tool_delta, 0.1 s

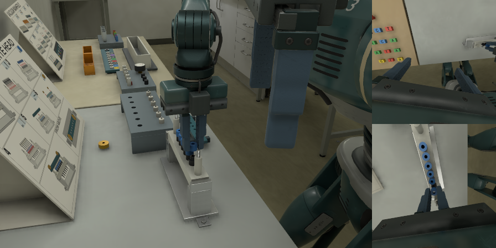R 14 326 561, 0 100 0, 96 0 27, 15. L 73 117 277, 0 100 0, 7 0 100, 110. Base. Camera 458, 0 46 89, 100 0 0

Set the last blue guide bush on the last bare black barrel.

R500500508500500500485
